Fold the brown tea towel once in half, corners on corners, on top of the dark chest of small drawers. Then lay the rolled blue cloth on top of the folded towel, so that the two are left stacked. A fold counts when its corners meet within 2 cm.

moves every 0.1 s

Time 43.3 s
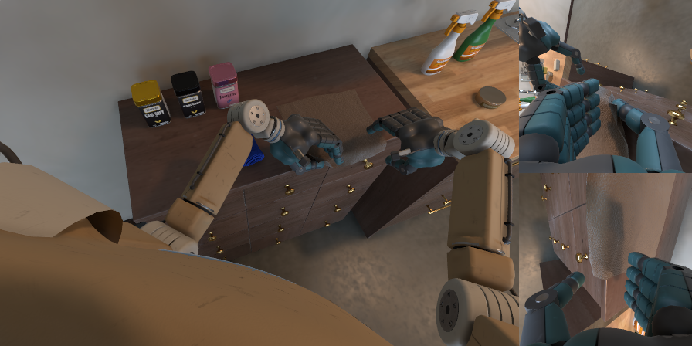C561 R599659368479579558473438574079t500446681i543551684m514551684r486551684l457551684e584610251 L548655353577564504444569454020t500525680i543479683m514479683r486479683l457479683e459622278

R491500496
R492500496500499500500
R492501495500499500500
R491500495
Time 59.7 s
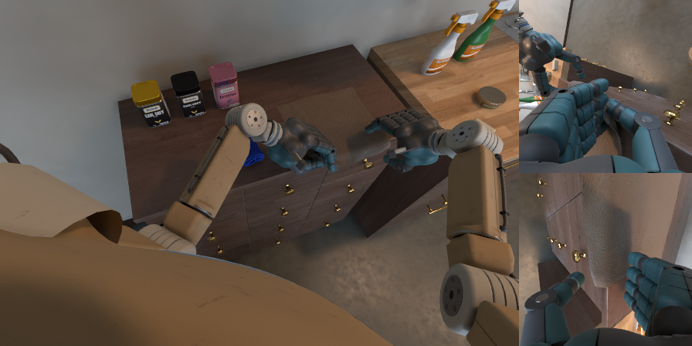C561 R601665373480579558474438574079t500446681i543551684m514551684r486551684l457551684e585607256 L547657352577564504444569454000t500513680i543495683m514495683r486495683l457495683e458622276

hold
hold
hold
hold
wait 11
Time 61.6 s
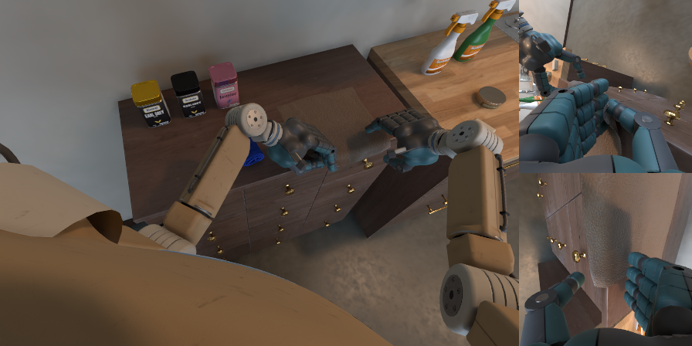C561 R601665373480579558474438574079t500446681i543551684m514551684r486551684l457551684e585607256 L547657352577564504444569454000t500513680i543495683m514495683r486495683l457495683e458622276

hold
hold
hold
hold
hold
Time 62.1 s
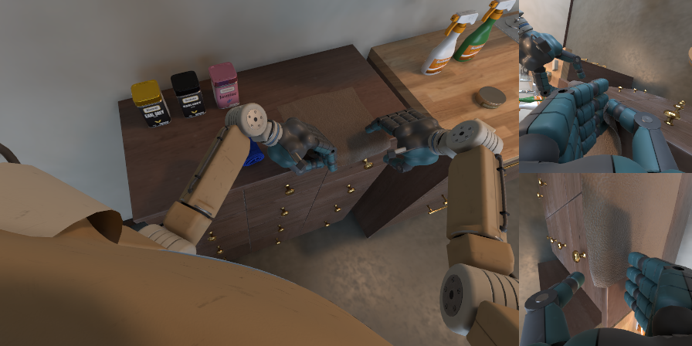C561 R601665373480579558474438574079t500446681i543551684m514551684r486551684l457551684e585607256 L547657352577564504444569454000t500513680i543495683m514495683r486495683l457495683e458622276

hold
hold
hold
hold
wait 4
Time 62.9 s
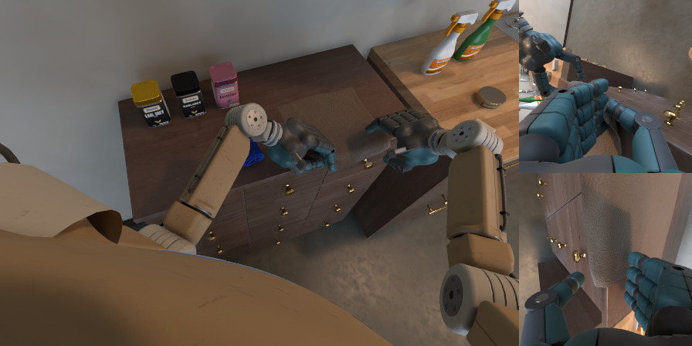C561 R601665373480579558474438574079t500446681i543551684m514551684r486551684l457551684e585607256 L547657352577564504444569454000t500513680i543495683m514495683r486495683l457495683e458622276

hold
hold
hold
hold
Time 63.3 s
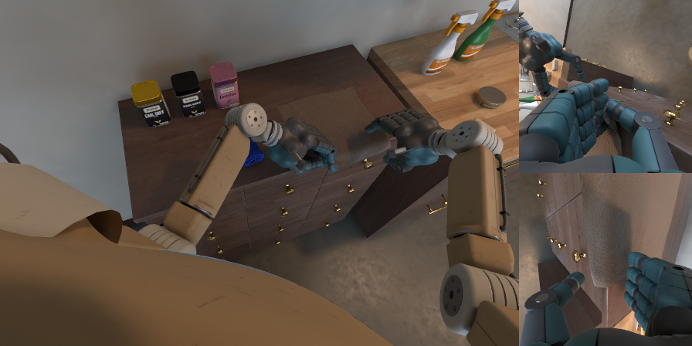C561 R601665373480579558474438574079t500446681i543551684m514551684r486551684l457551684e585607256 L547657352577564504444569454000t500513680i543495683m514495683r486495683l457495683e458622276

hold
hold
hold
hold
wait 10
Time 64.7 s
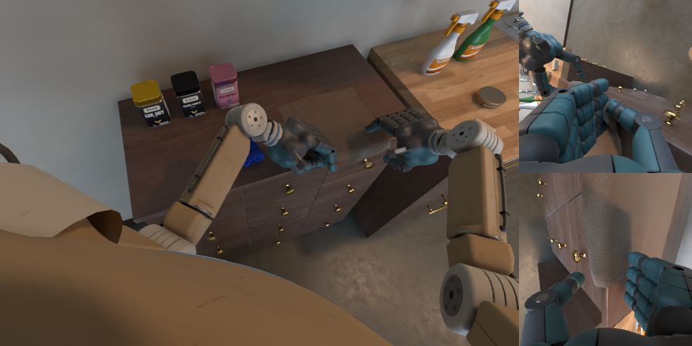C561 R601665373480579558474438574079t500446681i543551684m514551684r486551684l457551684e585607256 L547657352577564504444569454000t500513680i543495683m514495683r486495683l457495683e458622276

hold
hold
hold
R499498499501501500500
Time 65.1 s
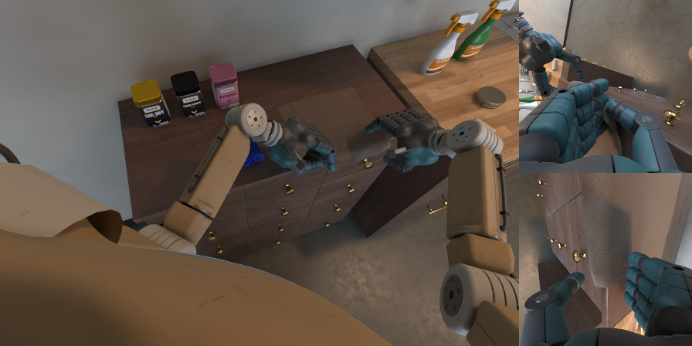C561 R601665373480579558475438574079t500446681i543551684m514551684r486551684l457551684e585607256 L547657352577564504444569454000t500513680i543495683m514495683r486495683l457495683e458622276

R497501502504501501500
R494503505507500502500
R492503510506500502500
R492500513503500501500
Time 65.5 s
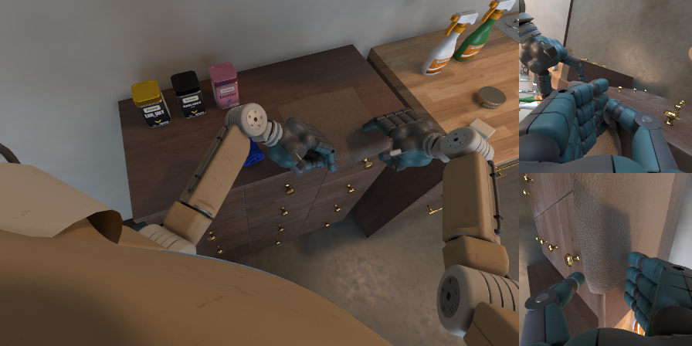C561 R599667377478573564477432570079t500446681i543551684m514551684r486551684l457551684e584608256 L547657352577564504444569454000t500513680i543495683m514495683r486495683l457495683e458622277

R493498513
R495498510
R496498505
hold
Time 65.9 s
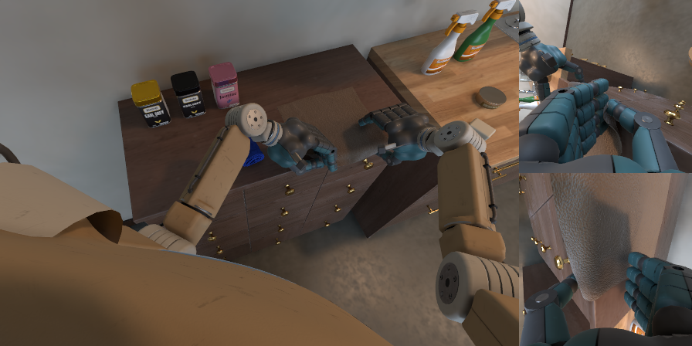C561 R597667381478573564476432569079t500446681i543551684m514551684r486551684l457551684e583605260 L547657352577564504444569454000t500513680i543495683m514495683r486495683l457495683e458622276

hold
hold
hold
hold
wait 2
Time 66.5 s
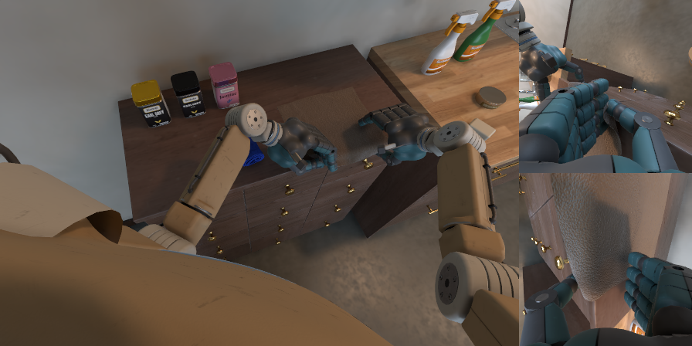C561 R597667381478573564476432569079t500446681i543551684m514551684r486551684l457551684e583605260 L547657352577564504444569454000t500513680i543495683m514495683r486495683l457495683e458622276

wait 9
R500497498t500505500i500495500m500495500r500495500l500495500
hold
R500496497i500495500m500495500r500495500l500495500
R499495496t500505500i500495500m500495500r500495500l500495500
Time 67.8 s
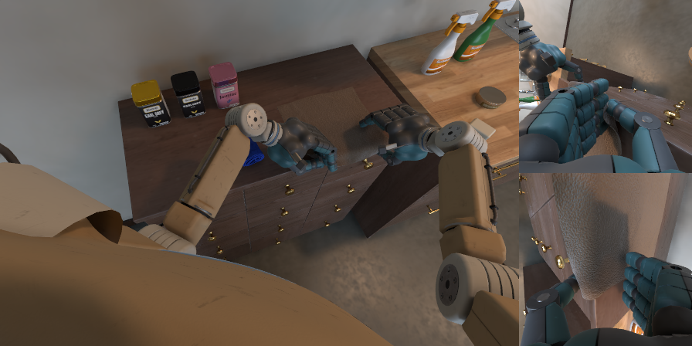C561 R598666380478573564476432569071t500449681i543547684m514547684r486547684l457547684e584605260 L547657352577564504444569454000t500513680i543495683m514495683r486495683l457495683e458622276

R500494495t500505500i500495500m500495500r500495500l500495500
R501495494499500500500t500505500i500495500m500495500r500495500l500495500
R501495493t500505500i500495500m500495500r500495500l500495500
R501495493498500499500t500505500i500495500m500495500r500495500l500495500
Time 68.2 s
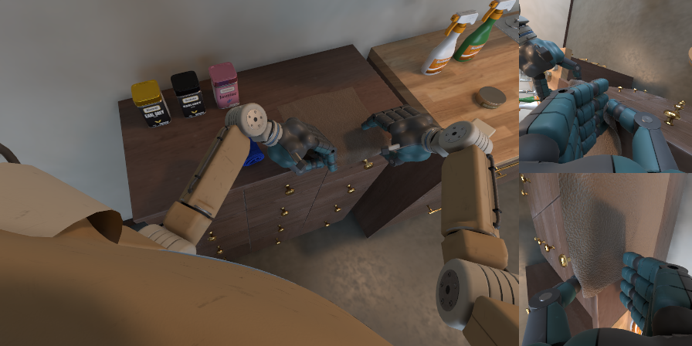C561 R598665378478574563476433570061t500454681i543541684m514541684r486541684l457541684e584607258 L547657352577564504444569454000t500513680i543495683m514495683r486495683l457495683e458622276

R501495493t500505500i500495500m500495500r500495500l500495500
R500495494499500499500t500505500i500495500m500495500r500495500l500495500
R500496494498500499500t500506500i500494500m500494500r500494500l500494500
R500495496t500506500i500494500m500494500r500494500l500494500
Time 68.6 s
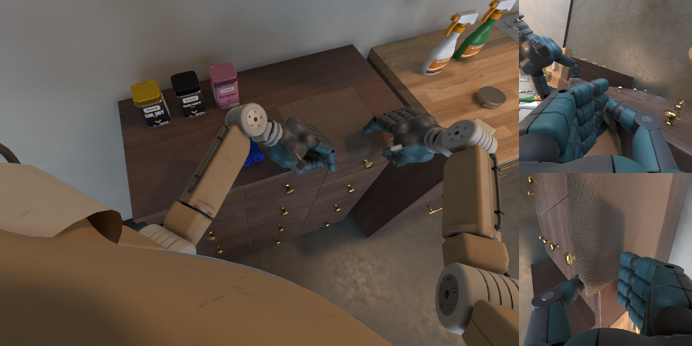C561 R599663376480576562476435572050t500459681i543535684m514535684r486535684l457535684e583607256 L547657352577564504444569454000t500513680i543495683m514495683r486495683l457495683e458622276

R500495497498500500500t500506500i500494500m500494500r500494500l500494500
R500496497498500500500t500506500i500494500m500494500r500494500l500494500
R500495497498500499500t500506500i500494500m500494500r500494500l500494500
R500495496t500506500i500494500m500494500r500494500l500494500
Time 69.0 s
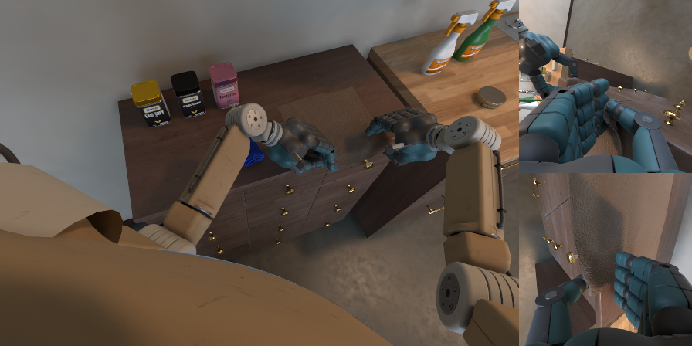C561 R599662375480578560475437574039t500464681i543529684m514529684r486529684l457529684e584607257 L547657352577564504444569454000t500513680i543495683m514495683r486495683l457495683e458622276

R500495496t500506500i500494500m500494500r500494500l500494500
R500496496499499500500t500506500i500495500m500495500r500495500l500495500
R500496497t500506500i500495500m500495500r500495500l500495500
R500496497t500506500i500495500m500495500r500495500l500495500
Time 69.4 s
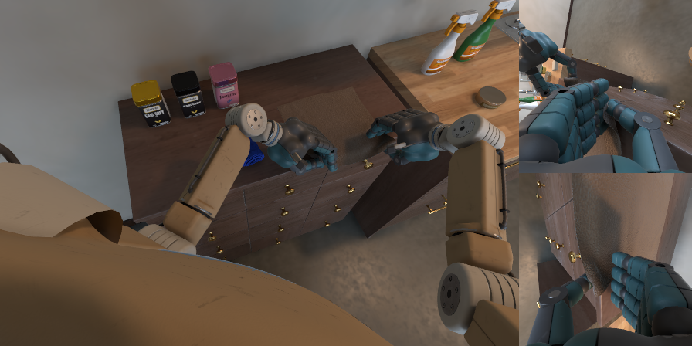C561 R600661374480579558475438574025t500471681i543522684m514522684r486522684l457522684e584607256 L547657352577564504444569454000t500513680i543495683m514495683r486495683l457495683e458622276

R500496497t500506500i500495500m500495500r500495500l500495500
R500496496t500506500i500495500m500495500r500495500l500495500
R500496496t500506500i500495500m500495500r500495500l500495500
R500497496t500506500i500495500m500495500r500495500l500495500
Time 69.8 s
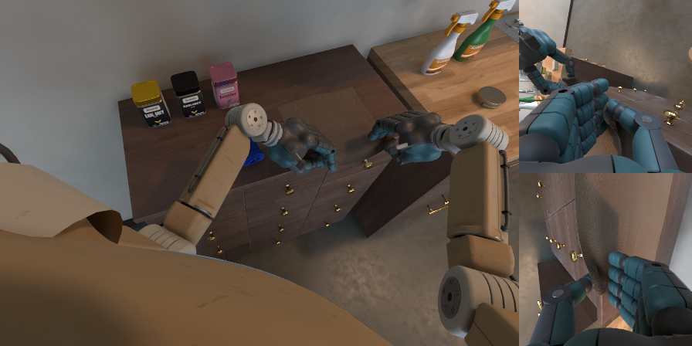C561 R600660373480579559475438574013t500477681i543516684m514516684r486516684l457516684e584608255 L547657352577564504444569454000t500513680i543495683m514495683r486495683l457495683e458622276

R500497497t500506500i500495500m500495500r500495500l500495500
R500496497t500506500i500495500m500495500r500495500l500495500
R500496497t500506500i500495500m500495500r500495500l500495500
R500496496t500506500i500495500m500495500r500495500l500495500
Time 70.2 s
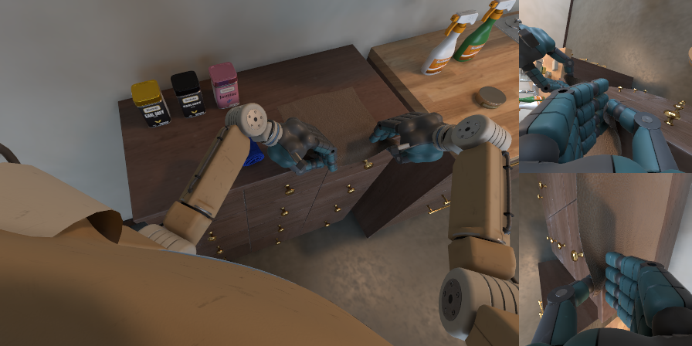C561 R600659372480579558475438574001t500483681i543510684m514510684r486510684l457510684e585608255 L547657352577564504444569454000t500513680i543495683m514495683r486495683l457495683e458622276

R500496496t500506500i500495500m500495500r500495500l500495500
R500496497t500506500i500495500m500495500r500495500l500495500
Rt500506500i500495500m500495500r500495500l500495500
Rt500502499i500499499m500499499r500499499l500499499
Rt500514494i500494497m500494497r500494497l500494497
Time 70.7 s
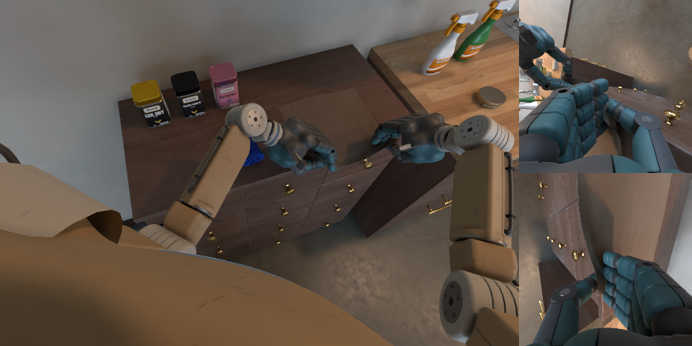C561 R601659371480579558475438574000t500485682i543506685m514506685r486506685l457506685e585608254 L547657352577564504444569454000t500513680i543495683m514495683r486495683l457495683e458622276

Rt500525487i500489495m500489495r500489495l500489495
Rt500533481i500485493m500485493r500485493l500485493
Rt500532482
hold
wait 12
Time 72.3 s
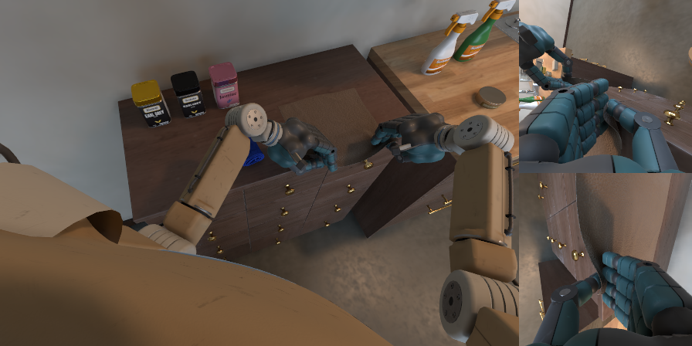C561 R601659371480579558475438574000t500488681i543505683m514505683r486505683l457505683e585608254 L547657352577564504444569454000t500512680i543495683m514495683r486495683l457495683e458622276

hold
hold
hold
hold
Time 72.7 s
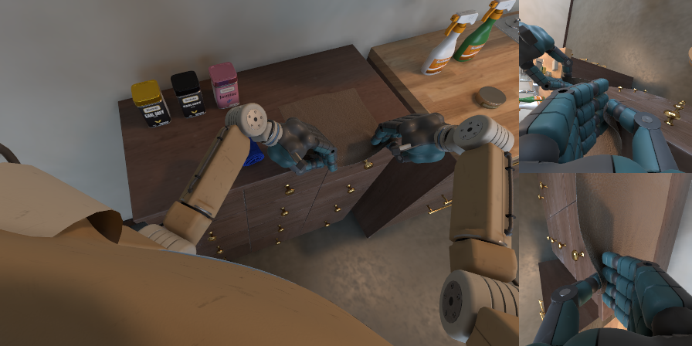C561 R601659371480579558475438574000t500488681i543505683m514505683r486505683l457505683e585608254 L547657352577564504444569454000t500512680i543495683m514495683r486495683l457495683e458622276

hold
hold
hold
hold
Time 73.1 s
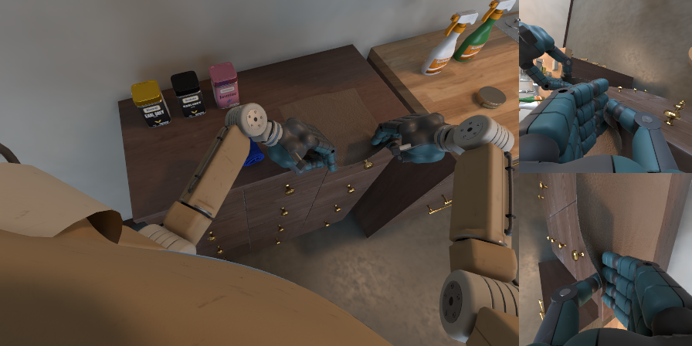C561 R601659371480579558475438574000t500488681i543505683m514505683r486505683l457505683e585608254 L547657352577564504444569454000t500512680i543495683m514495683r486495683l457495683e458622276

hold
hold
hold
hold
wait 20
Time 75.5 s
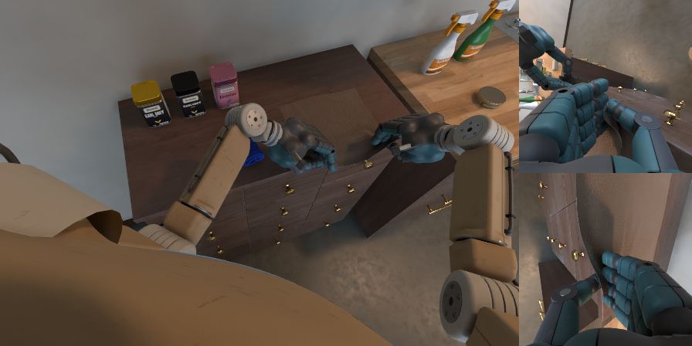C561 R601659371480579558475438574000t500488680i543505683m514505683r486505683l457505683e585608254 L547657352577564504444569454000t500512679i543495683m514495683r486495683l457495683e458622276

hold
hold
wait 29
R499488497500501499500 L497490498495495500500
R500478496501501499500 L495481497488488500500
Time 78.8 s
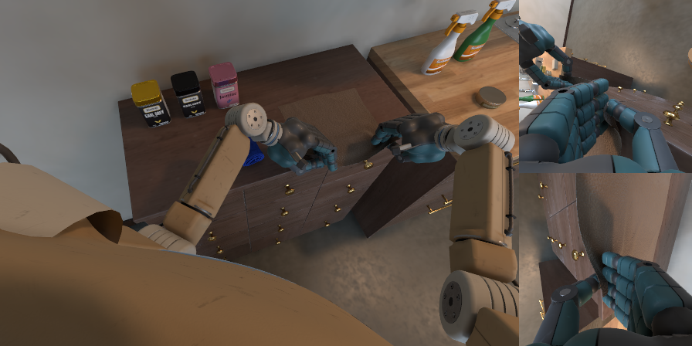C561 R601657371481579558475438575000t500488680i543505683m514505683r486505683l457505683e584609253 L546656352576564504446567450000t500512679i543495683m514495683r486495683l457495683e457622276

R500469497502500499500 L494474497482482499500
R500466497502500499500 L494471498478477498500
R499465499502500499500 L495471499477475498500
R499468500501501499500 L495473501476475498500
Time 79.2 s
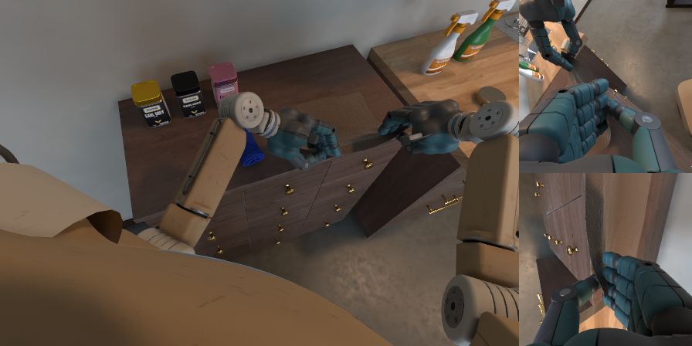C561 R601644370482577561474437573000t500488680i543505683m514505683r486505683l457505683e586609252 L544644352576565508468548418000t500512679i543495683m514495683r486495683l457495683e458622275

R499470501502501498500 L496475503476475497500
R498472502 L496477504476474497500
R497476504502500499500 L497480505476474497500
R497480506502501499500 L497483506477474497500
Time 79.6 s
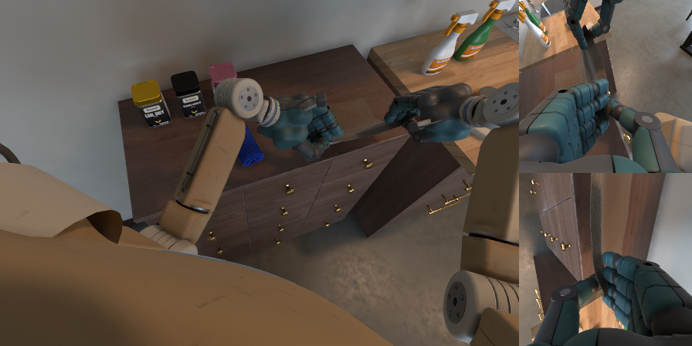C561 R600632371484576563474435572000t500488680i543505683m514505683r486505683l457505683e586608254 L543635354574566513505514401000t500512679i543495683m514495683r486495683l457495683e459622277

R496486508502501499500 L496487507477473496500
R496489510502501499500 L495490508477473496500
R495494512 L494494510478473496500
R494499513502501499500 L494497511478473496500
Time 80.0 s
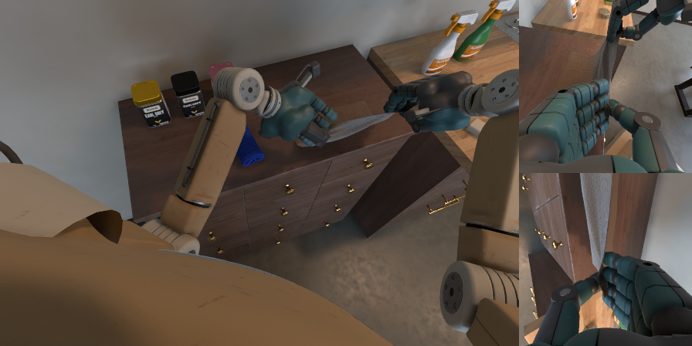C561 R599628376486575565474434571000t500488680i543505683m514505683r486505683l457505683e585606258 L541631358571568519543479412000t500512679i543495683m514495683r486495683l457495683e459621279

R494504514502501498500 L494501512478473495500
R493506515502501498500 L494504512479473495500
R493508516502502499500 L494506512480473494500t500472485
R493510515502502499500 L494507511480473494500
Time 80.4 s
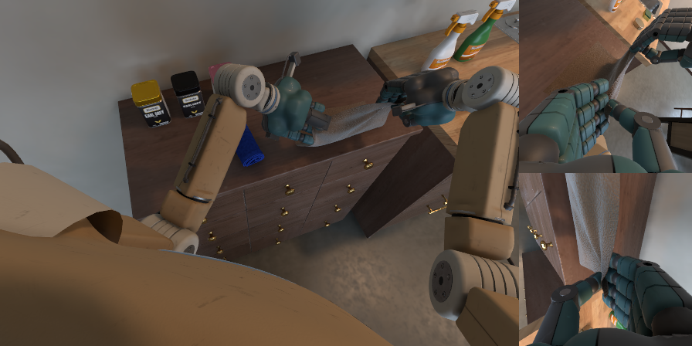C561 R596632383489574567474433569000t500488680i543505683m514505683r486505683l457505683e581605261 L539633364568570525569451447000t500512679i543495683m514495683r486495683l457495683e458621281

R494511514502502499500 L494508510482475495500
R495510512 L496507508485478495500
R495508509501501499500 L497506506488482496500
R497505506501501498500 L497504504490486497500
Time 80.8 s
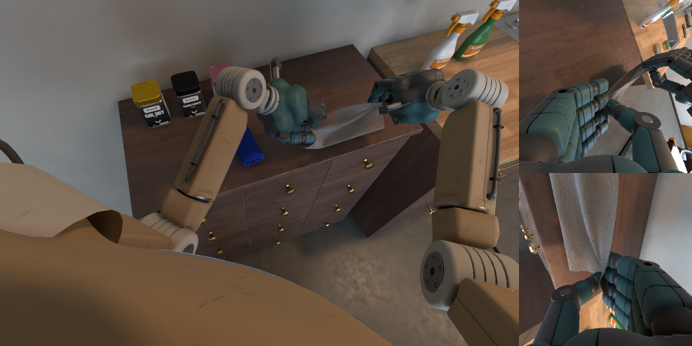C561 R594637389491573568475432569000t500488680i543505683m514505683r486505683l457505683e578604264 L537637368564572529577438486000t500512679i543495683m514495683r486495683l457495683e458621281

R498502502 L499501502495492498500
R499500500501500500500
hold
hold
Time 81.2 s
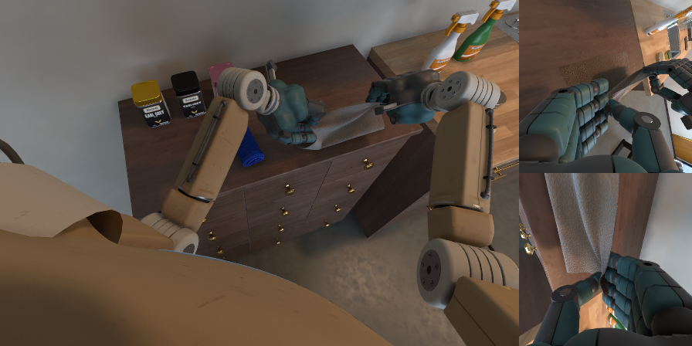C561 R594638390492572569474432568000t500488680i543505683m514505683r486505683l457505683e577604265 L537638369563572530576436494000t500512679i543495683m514495683r486495683l457495683e459621281

R500498498
hold
hold
R500498498
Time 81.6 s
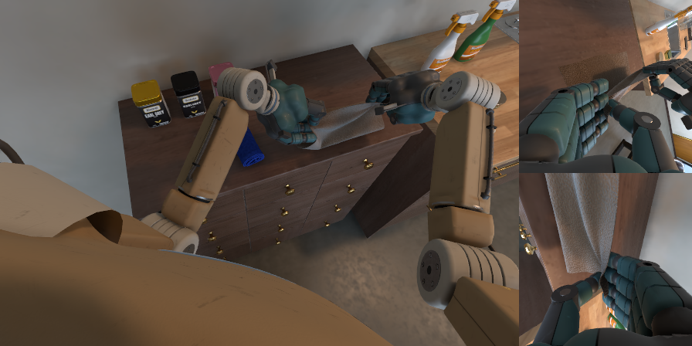C561 R594638390492572569474432568000t500488680i543505683m514505683r486505683l457505683e577604265 L537638369563572530576436494000t500512679i543495683m514495683r486495683l457495683e459621281

L499498498
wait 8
R500498499
hold
hold
hold
hold
R497502500501501499500 L497502503499499499500
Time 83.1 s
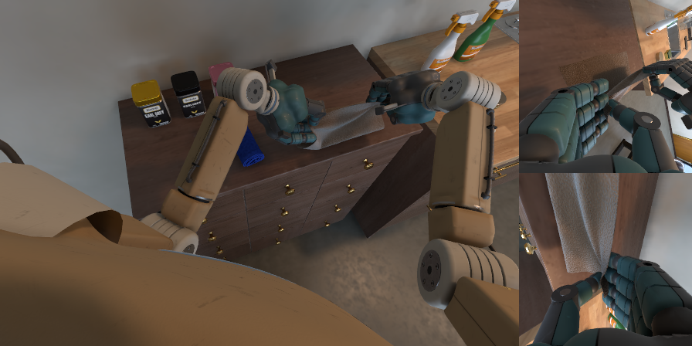C561 R594638390492572569474432568000t500488680i543505683m514505683r486505683l457505683e577604265 L537638369563572530576436494000t500512679i543495683m514495683r486495683l457495683e458621281

R494507501501502499500 L494506509497498499500
R492511504501502499500 L491510513497497499500
R493512508502502499500 L491511515497497498500
R494514509502502499500 L493513515497497499500
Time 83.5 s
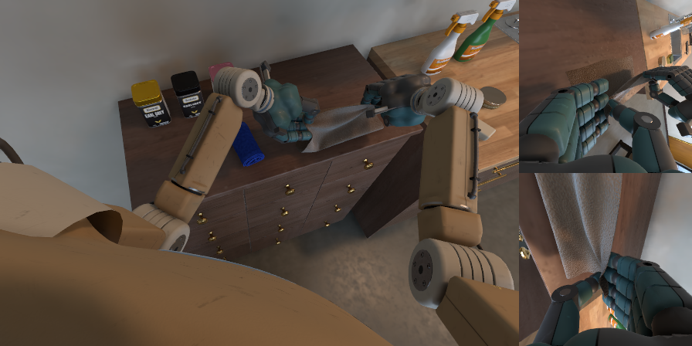C561 R592642392494571570475431568000t500488680i543505683m514505683r486505683l457505683e574604265 L534642374563572529576434498000t500512679i543495683m514495683r486495683l457495683e453620286

R496515508 L494513515498497499500
R497516507501501500500 L495513513
R497517505501501500500 L496514511500499500500
R498515504 L496513510500499500500
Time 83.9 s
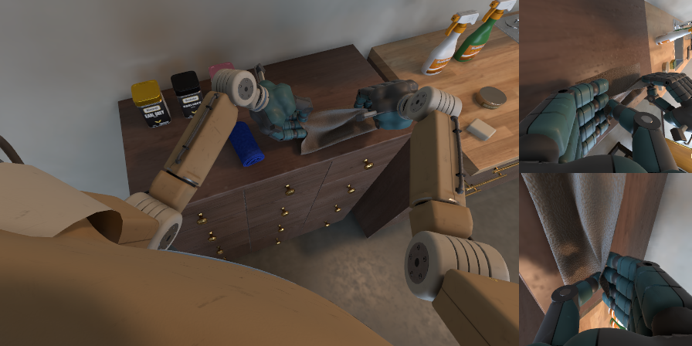C561 R590651397496570571476430567000t500488680i543505683m514505683r486505683l457505683e573602268 L532649381563572529575433503000t500511679i543495683m514495683r486495683l457495683e450619291

R499512502 L497511508
R499509501 L497508506500499500500
R499507500 L498506503
L499502501
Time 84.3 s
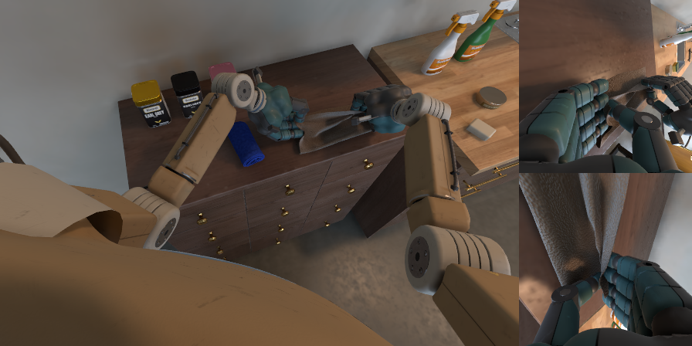C561 R589656398496570571476430567000t500488680i543505683m514505683r486505683l457505683e573601269 L531654385563572529574433504000t500512679i543495683m514495683r486495683l457495683e449618293

R500499498
hold
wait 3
L501498498
L502498498
